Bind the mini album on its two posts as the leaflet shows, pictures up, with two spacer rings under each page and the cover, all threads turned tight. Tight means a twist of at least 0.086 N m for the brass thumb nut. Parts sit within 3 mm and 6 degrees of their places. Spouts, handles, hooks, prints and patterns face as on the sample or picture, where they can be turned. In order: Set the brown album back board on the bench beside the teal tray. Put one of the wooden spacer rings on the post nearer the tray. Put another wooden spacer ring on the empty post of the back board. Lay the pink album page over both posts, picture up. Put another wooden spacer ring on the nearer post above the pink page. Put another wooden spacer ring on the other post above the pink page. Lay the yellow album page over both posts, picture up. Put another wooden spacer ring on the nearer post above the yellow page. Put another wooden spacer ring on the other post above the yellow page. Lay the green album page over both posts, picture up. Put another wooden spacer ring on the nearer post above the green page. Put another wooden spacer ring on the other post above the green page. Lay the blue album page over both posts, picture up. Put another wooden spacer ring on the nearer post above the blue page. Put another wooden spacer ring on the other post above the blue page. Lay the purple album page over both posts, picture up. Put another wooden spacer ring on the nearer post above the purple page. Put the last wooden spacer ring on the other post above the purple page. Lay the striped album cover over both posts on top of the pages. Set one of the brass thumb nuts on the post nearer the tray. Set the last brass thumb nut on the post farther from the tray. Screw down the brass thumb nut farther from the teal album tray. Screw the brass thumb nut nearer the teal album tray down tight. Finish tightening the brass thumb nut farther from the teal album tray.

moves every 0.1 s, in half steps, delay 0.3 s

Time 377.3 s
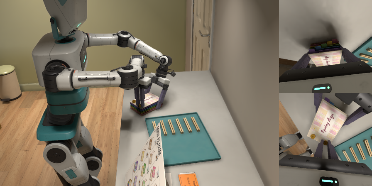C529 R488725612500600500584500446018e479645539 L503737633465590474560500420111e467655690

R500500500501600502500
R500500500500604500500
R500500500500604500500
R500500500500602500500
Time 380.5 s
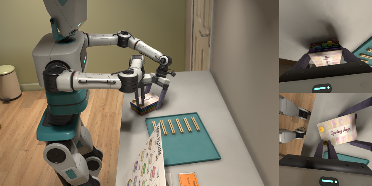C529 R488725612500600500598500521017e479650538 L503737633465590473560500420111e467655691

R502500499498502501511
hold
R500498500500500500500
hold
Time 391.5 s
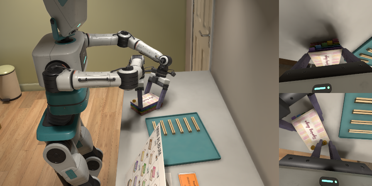C529 R488725612500600500513500401029e479646538 L503737633465590474560500420111e467655691

R500500500499440498500
R498500501500478500500
hold
R500500500500502500471
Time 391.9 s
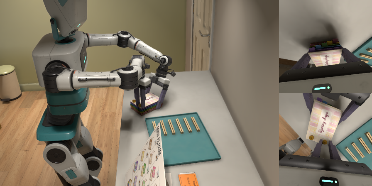C529 R488725612500600500578500438029e479646538 L503737633465590474560500420111e467655691

hold
hold
hold
hold
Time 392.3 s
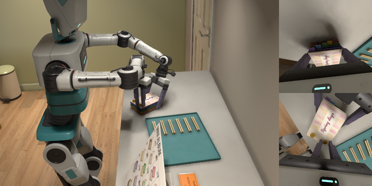C529 R488725612500600500584500446029e479646539 L503737633465590474560500420111e467655691

hold
R500500500500508500500
R500500500500544500500
R502500499500584500500
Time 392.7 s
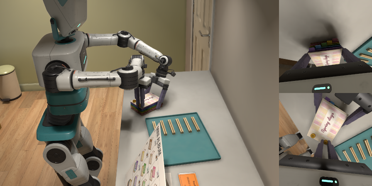C529 R488725612500600500584500445018e479646539 L503737633465590474560500420111e467655691

R500500497500602500500
R502500499500604500500e500498500
R502500499500606500500
R502500499500606500500
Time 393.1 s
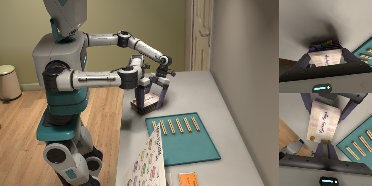C529 R488725613500600500562500422018e479646539 L503737633465590473560500420111e467655691

R502500499500604500500
R502500499500604500500
R500500500500606500500
R499500498500606500500
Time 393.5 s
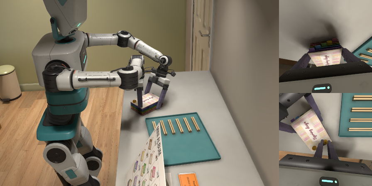C529 R488725612500600500488500401018e479646539 L503737633465590473560500420111e467655691

R499500498500604500500e500498500
R500500500500604500500
R500500500500604500500
R500500500500604500500
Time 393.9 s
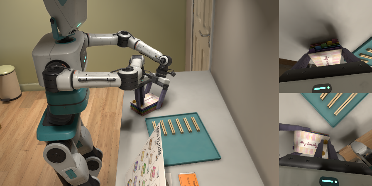C529 R488725612500600500421500439018e479647539 L503737633465590473561500420111e467655691

R500500500500604500500
R500500500500606500500
R500500500500606500500e500494497
R500500497500606500500
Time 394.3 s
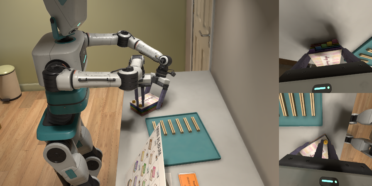C529 R488725612500600500401500513018e479647539 L503737633465590473561500420111e467654691

R499500498500606500500
R500500500500606500500
R500500500500606500500
R500500500500606500500
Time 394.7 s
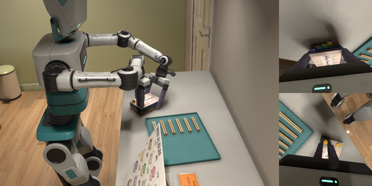C529 R488725612500600500439500579018e479647539 L503737633465590473560500420111e467655691

R502500499500606500500
R502500499500602500510
R500500500500582500500
R500500500500560500500
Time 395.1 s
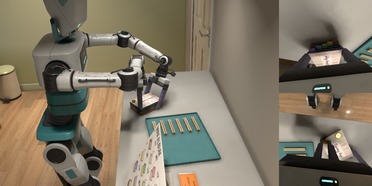C529 R488725612500600500514500599019e479648538 L503737633465590474560500420111e467655691

R500500500500550500500
R500500500498546501500
R500500500500546500500
R498500501500546500500
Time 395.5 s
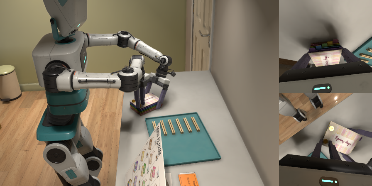C529 R488725612500600500568500573029e479648538 L503737633465590474560500420111e467655691

R500500500500546500500
R500500500500542500500
R500500500500526500500
hold
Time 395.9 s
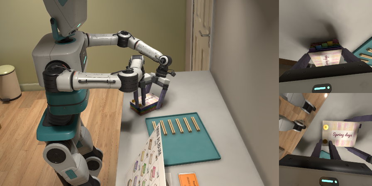C529 R488725612500600500589500545029e479649538 L503737633465590474560500420111e467655691

hold
hold
hold
hold
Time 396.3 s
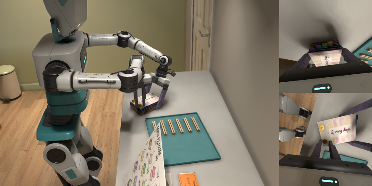C529 R488725612500600500597500525029e479649538 L503737633465590474560500420111e467655691

R498490501500498500500
R497482505500496500500
R492482512500488500500
R487488518500480500500
R483492524500474500500
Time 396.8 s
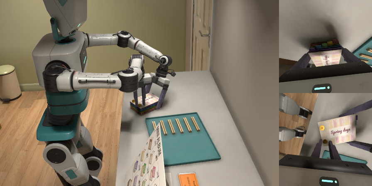C529 R488724612500600500596500527029e479649538 L503737633465590474560500420111e467655691

R480494526500470500500
R477496529500468500500
R479496528500470500500
R482498525500474500500
